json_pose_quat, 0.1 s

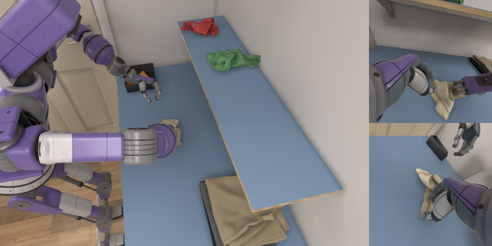R 473 47 778, 21 4 -98, 2 100 4, 37, tips 15 21 124, 21 73 126, 4 73 125, -13 74 122. L 436 222 907, 16 -65 -74, -97 -24 0, 21, tips 15 -29 125, 21 -65 125, 4 -65 126, -13 -66 122. Base. Camera 416 -625 1700, 13 64 -76, 97 -23 -3
{"right": {"position": [0.473, 0.047, 0.778], "rotation": [0.104, 0.011, 0.994, 0.021], "gripper": 0.037, "thumb": [0.015, 0.021, 0.124], "index": [0.021, 0.073, 0.126], "middle": [0.004, 0.073, 0.125], "ring": [-0.013, 0.074, 0.122]}, "left": {"position": [0.436, 0.222, 0.907], "rotation": [0.221, 0.737, -0.574, 0.281], "gripper": 0.021, "thumb": [0.015, -0.029, 0.125], "index": [0.021, -0.065, 0.125], "middle": [0.004, -0.065, 0.126], "ring": [-0.013, -0.066, 0.122]}, "base": [0.000, 0.000, 0.000]}

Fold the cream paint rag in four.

{"right": {"position": [0.474, 0.047, 0.773], "rotation": [0.105, 0.011, 0.994, 0.021]}}
